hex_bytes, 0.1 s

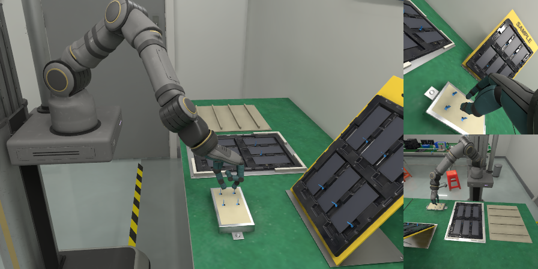R 70 441 677, 6 100 0, 100 -6 -4, 4, tips 13 27 105, 13 51 105, 5 37 62. Base. Camera 497, 0 42 91, 100 -1 0

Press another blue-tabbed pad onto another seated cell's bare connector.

7C37E57FD800800800F24800800800800800800800800800800800800
